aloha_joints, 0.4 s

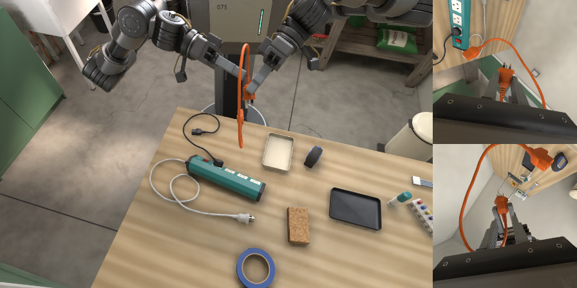R joints 83 26 -35 118 -69 -13 60, 533 -9 1218, 44 87 -24, -66 13 -74, 30. L joints 119 27 -80 110 -63 -5 69, 561 20 1197, 57 -58 -59, 65 -12 75, 26. Torso joints 645. Base. Camera 1014 -47 1667, -53 -3 -85, -4 100 -1
[2.082, 0.480, -1.394, 1.927, -1.093, -0.086, 1.205, 0.23, 1.445, 0.457, -0.615, 2.059, -1.198, -0.229, 1.047, 0.27, 0.645, 0.000, 0.000, 0.000]

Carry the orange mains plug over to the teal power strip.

[2.087, 0.484, -1.409, 1.916, -1.078, -0.054, 1.148, 0.00, 1.467, 0.667, -0.547, 2.173, -1.181, -0.038, 1.109, 0.27, 0.646, 0.000, 0.000, 0.000]
